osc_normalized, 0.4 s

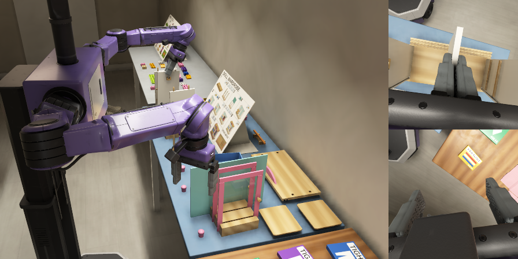R 440 -370 348, 0 0 -100, 87 -50 0, 94. L 354 611 297, -44 -15 -88, -30 95 -1, 7. Base. Camera 398 -1175 962, 4 87 -49, 100 -5 1

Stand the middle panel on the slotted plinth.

[0.000, 0.000, 0.000, 0.000, 0.000, 0.000, -1.00, 0.073, 0.051, -0.088, 0.000, 0.000, 0.000, 1.00, 0.000, 0.000, 0.000]
